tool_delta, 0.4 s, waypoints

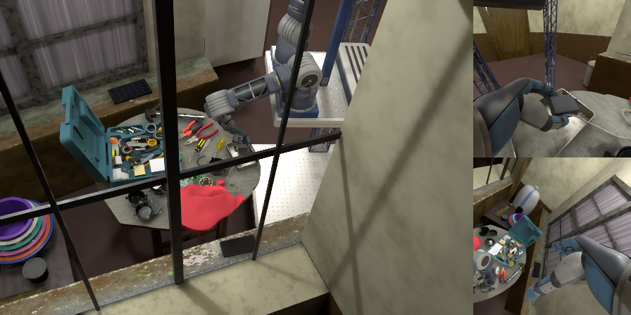R 55 875 1503, 0 100 0, -100 0 -6, 81, tips 13 -10 103, 18 89 104, 3 90 105, -11 90 102. L 150 1737 1435, 11 66 -75, -99 1 -14, 39, tips 12 -14 104, 20 -65 105, 6 -66 105, -9 -36 47. Camera 1801, 6 78 62, 100 -7 0

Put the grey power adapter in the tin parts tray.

R500500500500500500500 L468500518504500495485t503477495i499511498m499513497r500502501
